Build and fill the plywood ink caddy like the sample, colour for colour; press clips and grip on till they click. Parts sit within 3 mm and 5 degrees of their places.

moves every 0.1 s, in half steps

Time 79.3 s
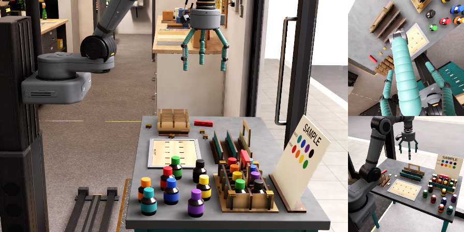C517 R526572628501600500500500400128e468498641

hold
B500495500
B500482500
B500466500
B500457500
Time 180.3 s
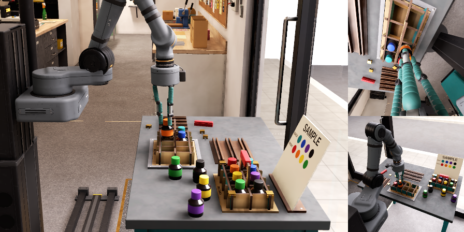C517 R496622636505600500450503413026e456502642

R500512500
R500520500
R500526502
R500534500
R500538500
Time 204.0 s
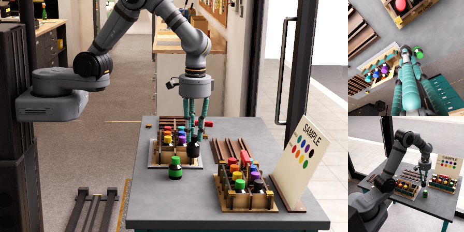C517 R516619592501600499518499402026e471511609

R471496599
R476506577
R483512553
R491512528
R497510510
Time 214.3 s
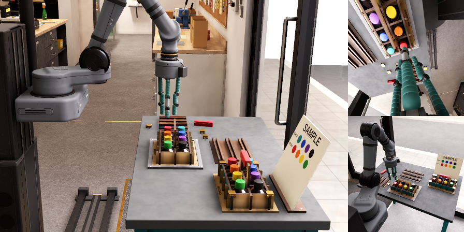C517 R497621656499600499407499464037e457503652

R516576577500550498500
R513584563500542498500
R508574544502528498500
R507554528502518498500
R503532512500510498500
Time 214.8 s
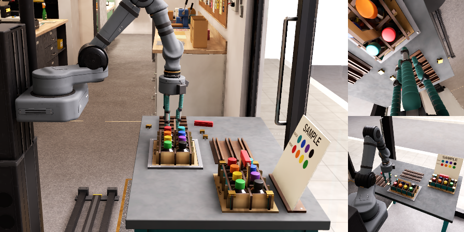C517 R500639670499600500400499492037e471513664

R502516504500504498500
R500506502502502498500
R500502500
hold
hold
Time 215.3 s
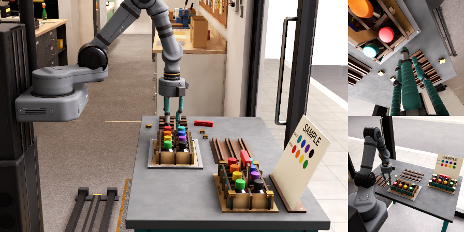C517 R500641670500600500400500493037e473515665

hold
R500516498
R500530498
R500528498
R502514500500500500463
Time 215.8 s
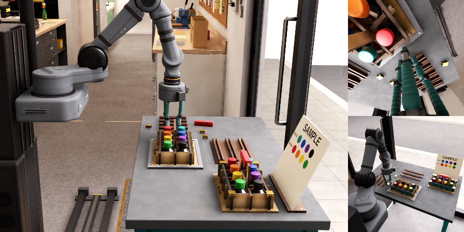C517 R500645669500600500400500493037e476518665

R500506500
hold
hold
hold
hold
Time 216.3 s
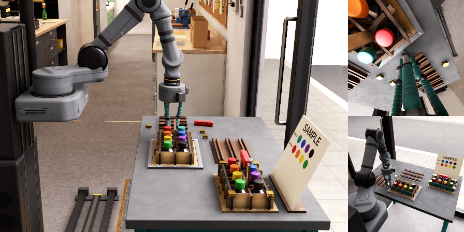C517 R500646670500600500400500493023e477518665

R498478498500490500500
R496456494500476500500
R495450490500456500500
R493460486500442500500
R493468484500434500500
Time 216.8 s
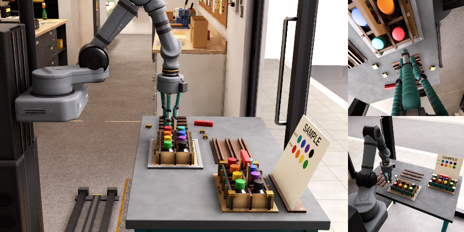C517 R499636667501600500409501459023e470512662

R493474484500432500500
R491476484500432502500
R491478484500432502500
R493480484500432502500
R493484484500430500500
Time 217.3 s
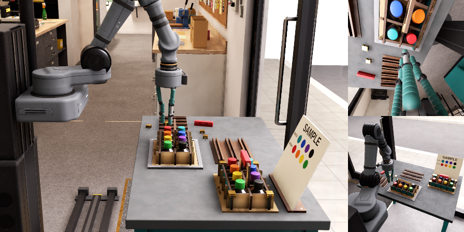C517 R497630663500600500452500413023e465507657

R491488484502432500500
R491492484502432500500
R491498484500432502500
R493502484500432502500
R493506486500432500500
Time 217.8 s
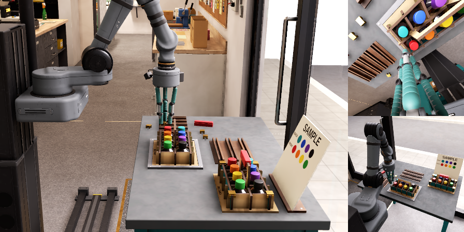C517 R494629658500600500513500401023e463505652

R491508486500436500500
R493510488500446500500
R495512490502460502500
R498510494500476500500
R500508498500490500500
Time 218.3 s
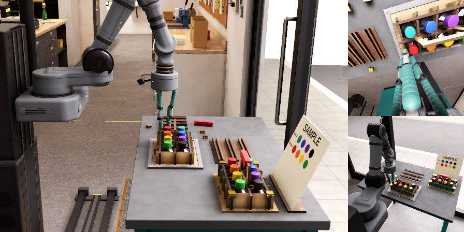C517 R493631656500600500549500413023e465506649

hold
R500500500500500500500
hold
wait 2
R498506500500500498500
R498510500502498498500
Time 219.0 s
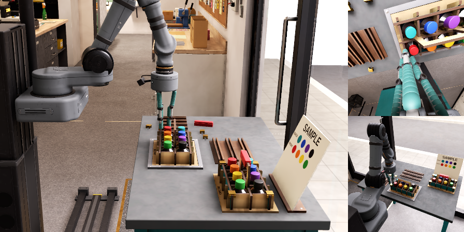C517 R493632656500600500549500413023e466506649

R498512500
R500512498
R500514500
R500516500
R500520500
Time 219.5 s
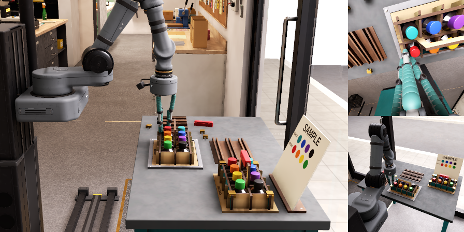C517 R493635656501600501550501413023e469508649

R500522500
R500524498
hold
hold
R500512500
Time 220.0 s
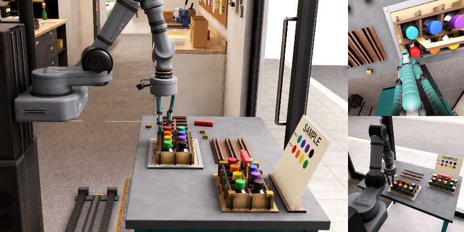C517 R493636656501600501550501413023e470508649

R500504498498500500510
R500502498500500500506
R500500500
hold
hold
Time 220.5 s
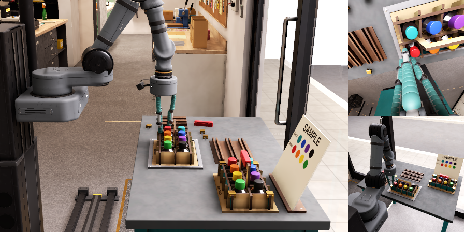C517 R493636655501600501550501413029e469508649

hold
hold
hold
R500474500
R499452510500502500503
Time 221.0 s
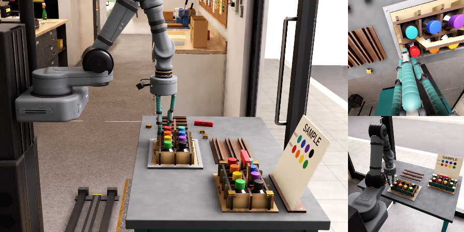C517 R493634656501600501550501413029e467507649

R488462545498510500500
R476490583498518500504
R472516607498522500500
R470532611500522502500
R470536609500522502500
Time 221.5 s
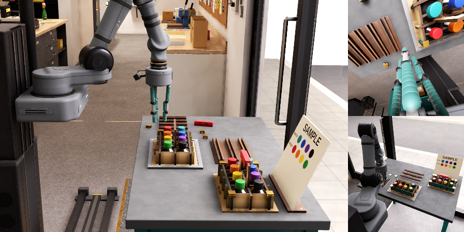C517 R487632677501600500536500407033e461507665

R471534605500522500504
R473530597500520500500
R478526581502518500500
R485518553502512500500
R490510530502506500500
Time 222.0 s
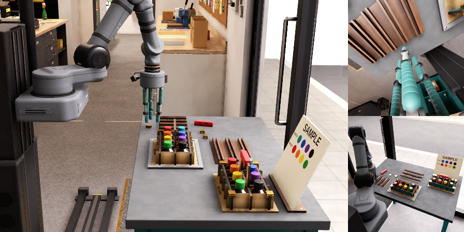C517 R480640700500600499520499402037e461513685

R495504514
hold
hold
hold
hold
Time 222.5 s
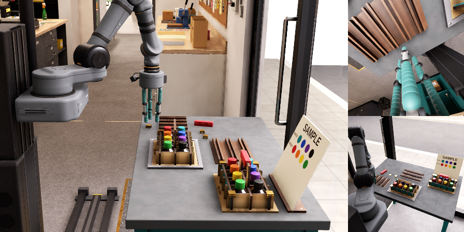C517 R480641701500600500519500402037e461513686

R500516500500504498500
R498530500500506498500
R498528500500504500500
R500514500500502500463
R502506500
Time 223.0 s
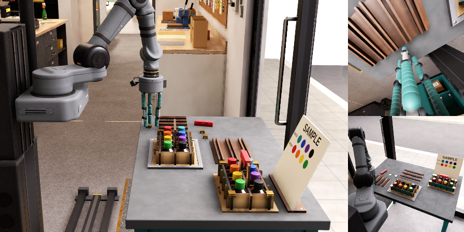C517 R479646701500600500516500401037e463516689

R500504500
R500502500
hold
hold
hold
